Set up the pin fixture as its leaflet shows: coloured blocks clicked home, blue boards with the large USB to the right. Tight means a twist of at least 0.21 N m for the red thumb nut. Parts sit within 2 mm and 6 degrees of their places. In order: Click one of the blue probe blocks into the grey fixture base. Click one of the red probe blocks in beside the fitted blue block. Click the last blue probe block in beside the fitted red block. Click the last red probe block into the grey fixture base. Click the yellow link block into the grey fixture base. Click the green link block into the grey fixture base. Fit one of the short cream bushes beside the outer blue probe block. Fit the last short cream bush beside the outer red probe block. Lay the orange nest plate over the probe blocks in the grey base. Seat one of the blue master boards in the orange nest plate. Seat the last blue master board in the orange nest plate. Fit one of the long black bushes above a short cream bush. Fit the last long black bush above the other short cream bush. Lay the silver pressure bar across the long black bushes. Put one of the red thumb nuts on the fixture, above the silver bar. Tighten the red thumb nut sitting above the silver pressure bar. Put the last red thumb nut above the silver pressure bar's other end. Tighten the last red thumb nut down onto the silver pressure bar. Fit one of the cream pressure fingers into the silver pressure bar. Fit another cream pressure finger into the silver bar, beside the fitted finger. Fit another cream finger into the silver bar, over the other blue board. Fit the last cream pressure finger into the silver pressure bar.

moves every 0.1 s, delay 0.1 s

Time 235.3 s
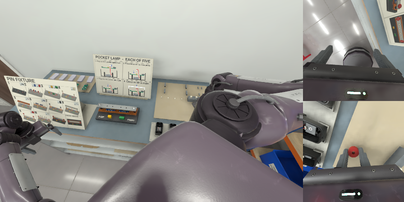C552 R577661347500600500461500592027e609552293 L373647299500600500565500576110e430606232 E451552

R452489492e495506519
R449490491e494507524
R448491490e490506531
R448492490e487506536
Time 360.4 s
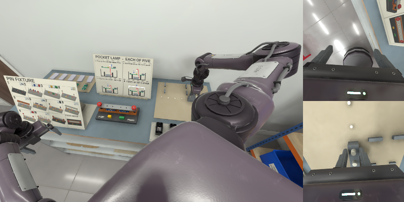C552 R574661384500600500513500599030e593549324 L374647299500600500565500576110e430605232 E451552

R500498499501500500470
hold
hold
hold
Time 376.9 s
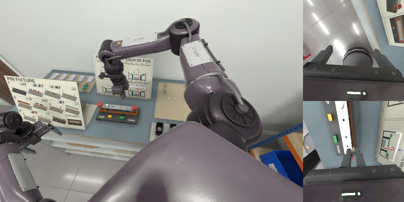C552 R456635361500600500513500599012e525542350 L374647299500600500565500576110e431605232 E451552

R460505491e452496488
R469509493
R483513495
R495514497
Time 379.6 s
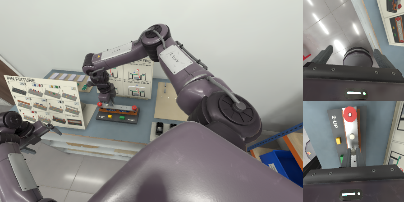C552 R442647358500600500513500599012e509547346 L374647299500600500565500576110e431605232 E451552

R501509498
R501506498
hold
hold
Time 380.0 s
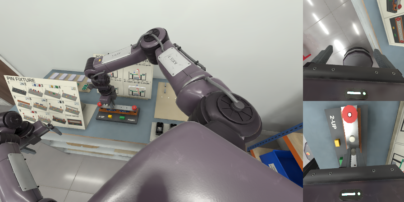C552 R442651358500600500513500599012e508549346 L374647299500600500565500576110e431605232 E451552

R501499499
hold
R501499499500500500510
hold
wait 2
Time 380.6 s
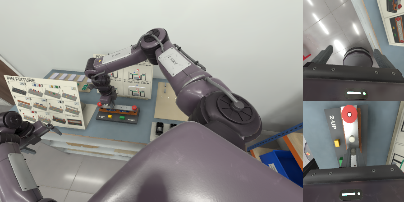C552 R442651358500600500513500599012e508549346 L374647299500600500565500576110e431605232 E451552

R501499498
hold
hold
hold
R504491499
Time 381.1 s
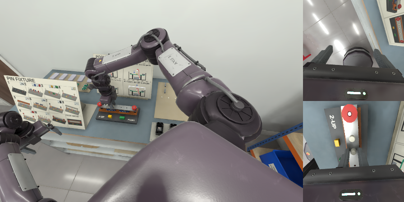C552 R442651358500600500513500599022e509549346 L374647299500600500565500576110e431605232 E451552

R509482500500500500508
R522482503e519488506
R536487504e529490508
R547493506e540494509
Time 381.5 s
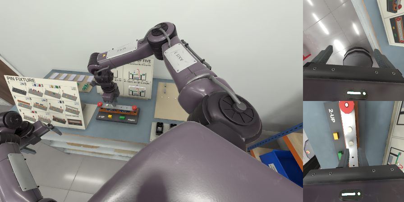C552 R449645359500600500513500599022e514546348 L374647299500600500565500576110e431606232 E451552

R553497508e544497507
R555500508
R554500507
R555500507
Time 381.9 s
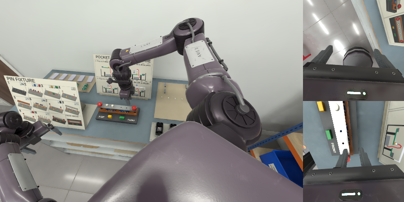C552 R471645362500600500513500599030e535544351 L374647299500600500565500576110e431605232 E451552

R555500507
R555501507
R555500507
R555500507
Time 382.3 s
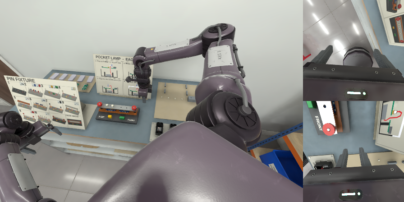C552 R495645366500600500513500599030e558546348 L374647299500600500565500576110e431605232 E451552

R554501507
R555501507
R554500507
R554500507
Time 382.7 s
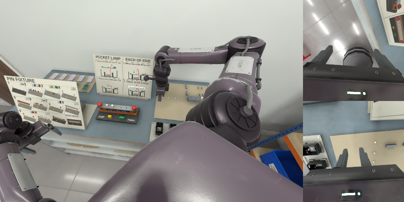C552 R522646370500600500513500599030e583553335 L374647299500600500565500576110e430605232 E451552

R555501507
R555501508e524503476
R555500507e520496478
R555500507e517490480
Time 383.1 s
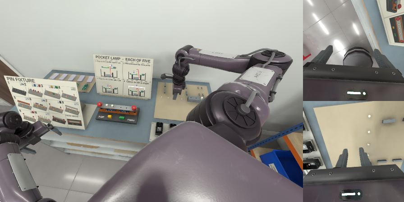C552 R543646374500600499513501599030e592556325 L374647299500600500565500576110e430605232 E451552

R554500508e512488485
R554500508
R554501507e507490488
R554502507e506491492
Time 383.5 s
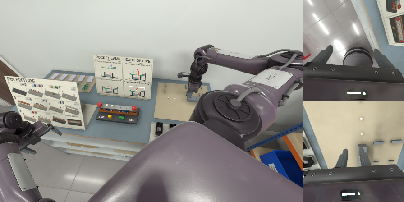C552 R570647378500600499513501599030e600551315 L374647299500600500565500576110e430605232 E451552

R552503507
R545506506
R536510504
R522513502
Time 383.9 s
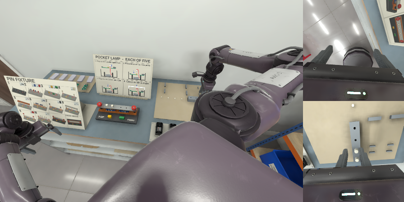C552 R589650381500600499513501599030e600549314 L373647299500600500565500576110e430605232 E451552

R509514500
R502509499
hold
hold
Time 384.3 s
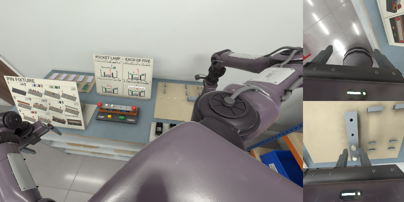C552 R593655381500600499513501599030e599549316 L373647299500600500565500576110e430605232 E451552

hold
R500505499
R500510499
R500512499
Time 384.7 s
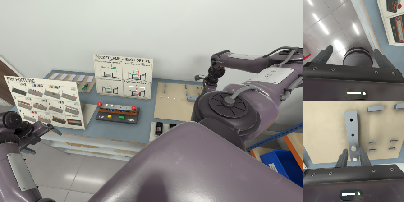C552 R593656381500600500513500599030e599550316 L373647299500600500565500576110e430605232 E451552

R500511499501500500500
R499507499
hold
hold
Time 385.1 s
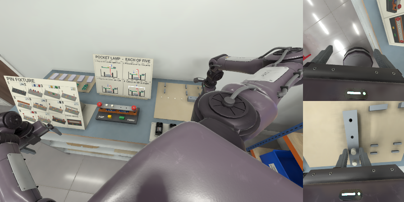C552 R593661381500600500513500599030e598550318 L373647299500600500565500576110e430605232 E451552

R500498498500501500470
hold
hold
hold
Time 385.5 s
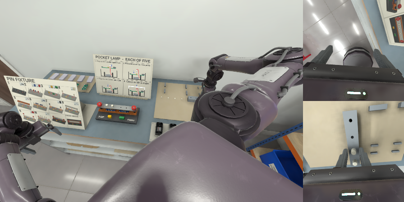C552 R593660381500600500513500599017e598550318 L373647299500600500565500576110e430605232 E451552

hold
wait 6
R499500499
hold
hold
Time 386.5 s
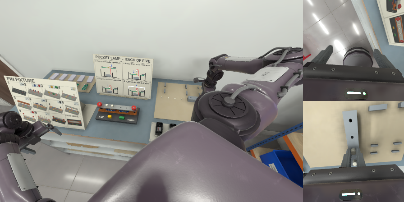C552 R592660381500600500514500599012e598550318 L373647299500600500565500576110e430605232 E451552

hold
R500490498
R500478498
R499467498e506498490
